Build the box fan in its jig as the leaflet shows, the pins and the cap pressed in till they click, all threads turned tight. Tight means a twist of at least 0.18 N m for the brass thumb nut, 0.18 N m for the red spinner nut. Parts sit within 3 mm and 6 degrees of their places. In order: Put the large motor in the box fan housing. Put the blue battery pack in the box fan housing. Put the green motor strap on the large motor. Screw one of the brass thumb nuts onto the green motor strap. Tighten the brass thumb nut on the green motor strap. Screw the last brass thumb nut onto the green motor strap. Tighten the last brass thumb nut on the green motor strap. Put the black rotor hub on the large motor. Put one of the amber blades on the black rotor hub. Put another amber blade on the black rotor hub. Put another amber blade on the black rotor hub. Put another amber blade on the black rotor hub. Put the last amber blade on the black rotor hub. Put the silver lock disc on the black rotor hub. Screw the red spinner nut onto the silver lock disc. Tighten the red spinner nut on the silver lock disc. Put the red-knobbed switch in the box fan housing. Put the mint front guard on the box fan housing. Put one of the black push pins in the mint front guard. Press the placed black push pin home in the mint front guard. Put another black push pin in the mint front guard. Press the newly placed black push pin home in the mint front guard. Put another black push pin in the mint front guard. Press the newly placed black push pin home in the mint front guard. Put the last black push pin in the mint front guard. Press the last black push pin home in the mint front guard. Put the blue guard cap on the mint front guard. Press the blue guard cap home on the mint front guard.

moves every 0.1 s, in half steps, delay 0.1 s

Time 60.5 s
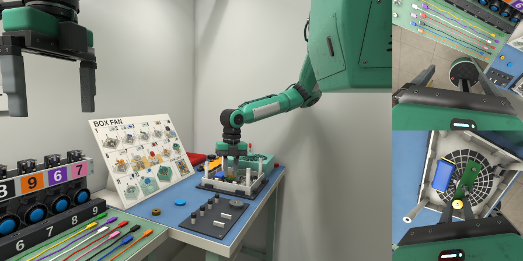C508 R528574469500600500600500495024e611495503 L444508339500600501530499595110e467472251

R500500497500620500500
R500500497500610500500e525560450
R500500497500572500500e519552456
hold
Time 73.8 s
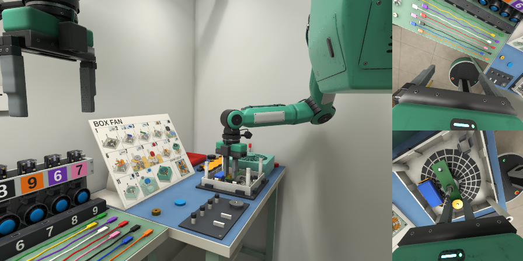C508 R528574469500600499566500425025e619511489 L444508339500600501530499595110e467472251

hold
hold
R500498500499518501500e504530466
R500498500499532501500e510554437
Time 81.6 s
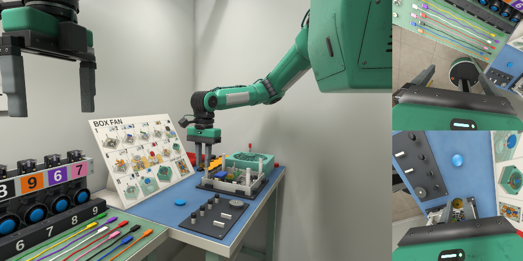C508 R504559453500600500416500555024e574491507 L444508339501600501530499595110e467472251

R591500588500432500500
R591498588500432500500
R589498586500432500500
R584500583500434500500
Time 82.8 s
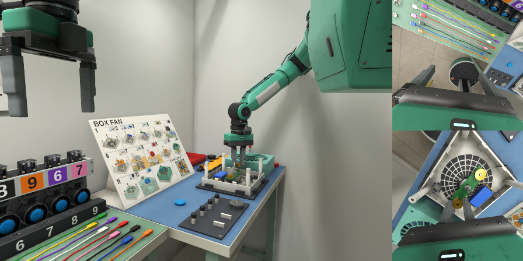C508 R539569487501600500406501466024e609460516 L444508339501600500530499595110e467472251

hold
hold
hold
R500498500499498501500
hold
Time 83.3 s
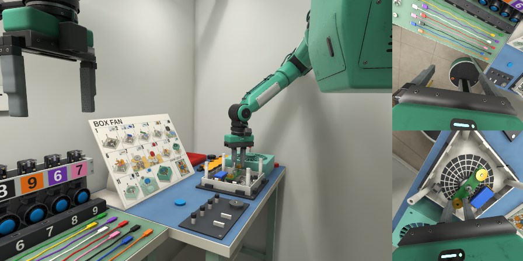C508 R539569487501600500406501466024e609461516 L444508339500600501530499595110e467472251

hold
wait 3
R502496496
hold
hold
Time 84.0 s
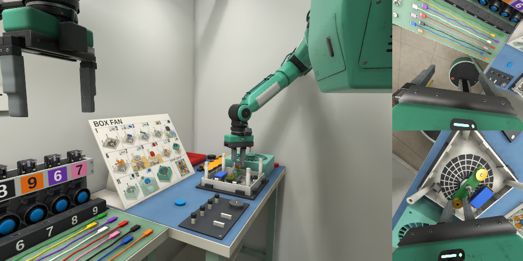C508 R539569487500600499406500465024e609460516 L444508339500600500530499595110e467472251

hold
R502504496
R502510496
R502512496
R501510499
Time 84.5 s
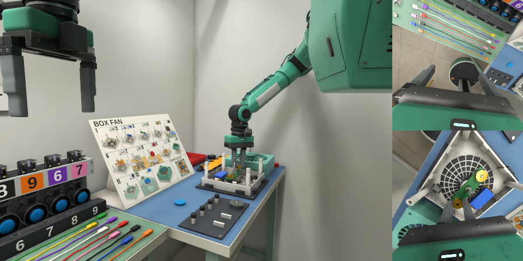C508 R539570487500600499406500465024e609461516 L444508339500600501530499595110e467472251

R501510499
R500510497
R500504497
R502500496
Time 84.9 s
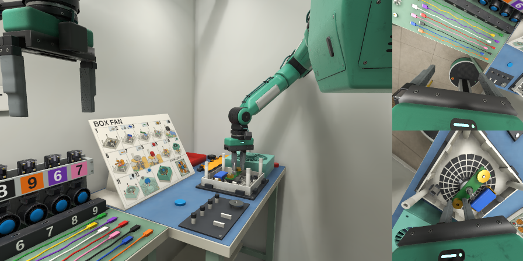C508 R539573487500600500406500465024e608463515 L444508339500600500530499595110e467472251

hold
hold
R502500496500548500500
R502500496500598500500
R502500496500622500500
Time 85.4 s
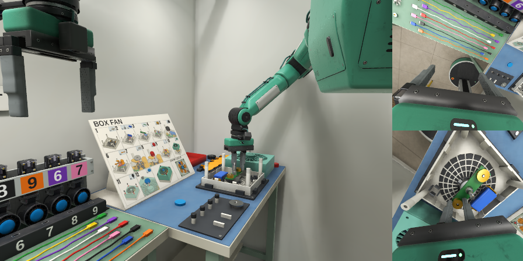C508 R539573487500600500403500475024e608463515 L444508339500600500530499595110e467472251

R502500496500622497500
R503500497499622499500
R503500497499622499500e496500501
R503500497499624499500
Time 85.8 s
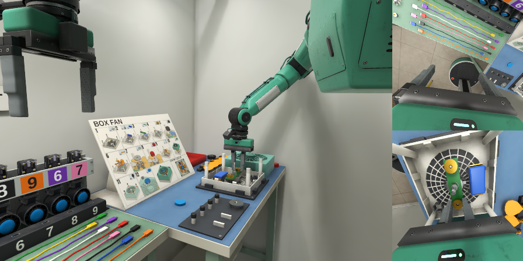C508 R539573487500600500418500557024e608464515 L444508339500600500530499595110e467472251

R503500497500624497500
R503500497499622499500
R503500497499622499500
R503500497499622499500
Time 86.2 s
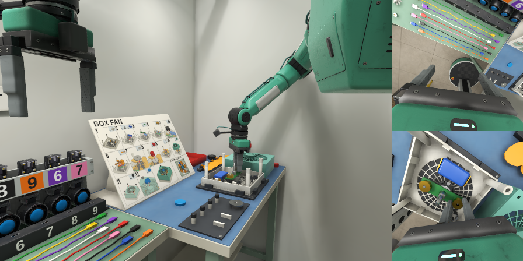C508 R539573487500600500492500600024e608463515 L444508339500600500530499595110e467472251

R503500497499622499500
R502500496499622499500
R503500494499622499500
R503500494500622500500
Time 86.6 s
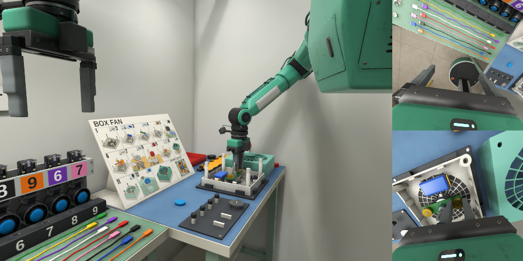C508 R539573487500600500571500571024e609464515 L444508339500600501530499595110e467472251

R503500494500622500500
R503500494499622499500
R503500494499622499500
R503500494499622499500e497504500
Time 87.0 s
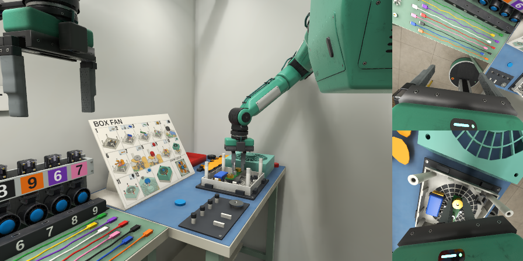C508 R539573487500600500600500492024e610465515 L444508339500600500530499595110e467472251

R502500496499614499500
R502500496500574500500
R502500496500530500500
hold
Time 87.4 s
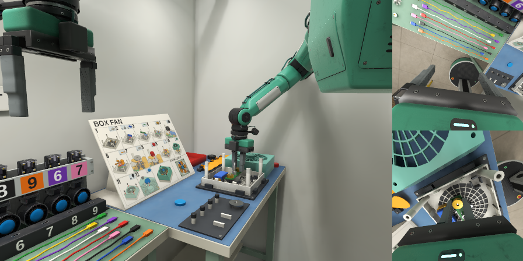C508 R539573487500600500568500426024e610465515 L444508339500600500530499595110e467472251

hold
R502500496500498500510
hold
hold
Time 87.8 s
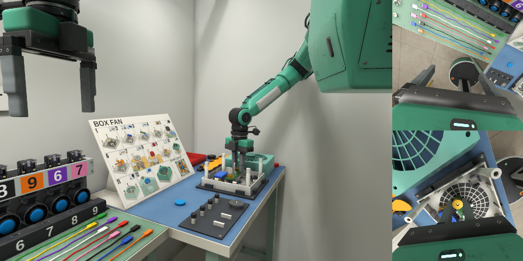C508 R539573487500600500565500424026e610465515 L444508339500600500530499595110e467472251

hold
R501498499500492500500
R501498499499452501500
R501498499499410501500
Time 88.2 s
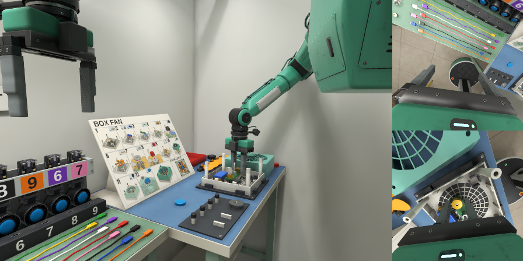C508 R539573487500600500567500426034e610465515 L444508339500600501530499595110e467472251

R500498500501386501500
R500498497501380501500
R500498497500380500500
R501498499500378500500
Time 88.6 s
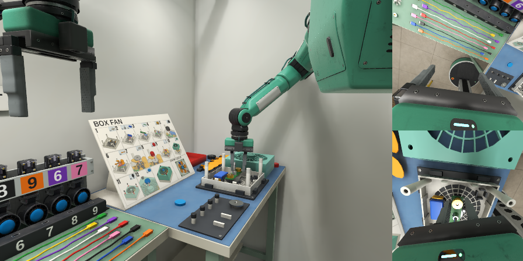C508 R539573487500600500599500489034e609465515 L444508339500600501530499595110e467472251

R501498499500380500500
R501498499501380501500
R501498499501380501500
R501498499500380500500
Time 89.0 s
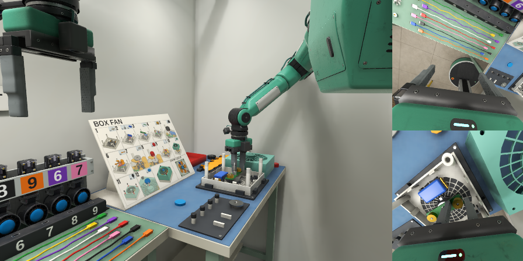C508 R539573487500600500573500568034e609465515 L444508339500600500530499595110e467472251

R501498499500380500500
R500498497499380501500e491496502
R501498499500380503500
R500498500501380501500
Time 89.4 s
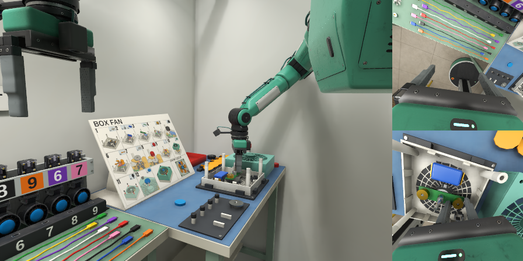C508 R539574487500600499496501600034e608464515 L444508339500600501530499595110e467472251

R503498497501380501500
R501498499500380500500
R501498499500380500500
R500498497501380501500
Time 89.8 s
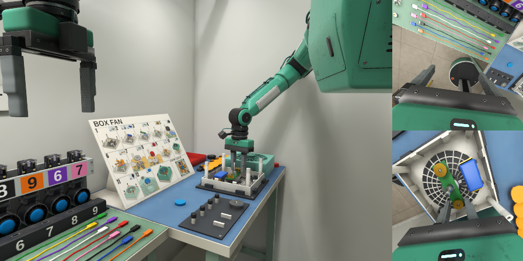C508 R539573487500600500422500562034e608463515 L444508339500600501530499595110e467472251

R503498497501380501500
R503498497501380501500
R501498499500380500500
R500498500500388500466
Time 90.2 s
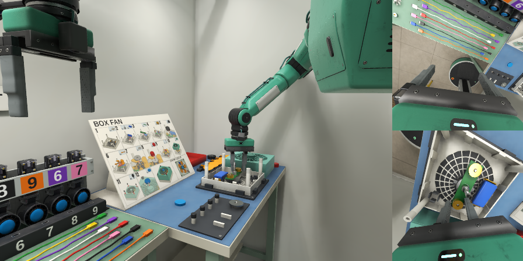C508 R539574487500600500402500482034e608463515 L444508339500600500530499595110e467472251

R501498499500428500500
hold
hold
R502498496500508500500
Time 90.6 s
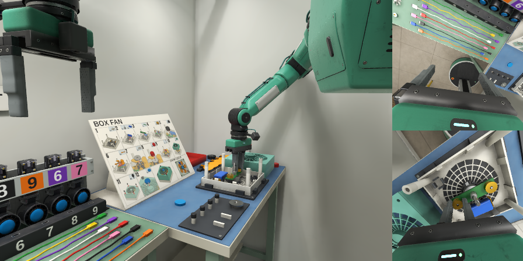C508 R539573487501600500425500434024e607463515 L444508339500600500530499595110e467472251

R502498496500548500500
R502498496500590500500
R501498499500614500500
R501498499500620500500
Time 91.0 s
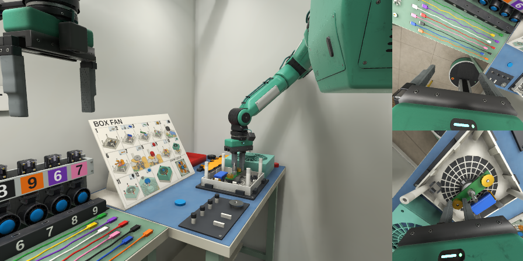C508 R539573487500600500408500461024e608463515 L444508339500600500530499595110e467472251

R501498499500622500500
R501498499500622500500e497502500
R501498499500620500500
R501498499499620499500
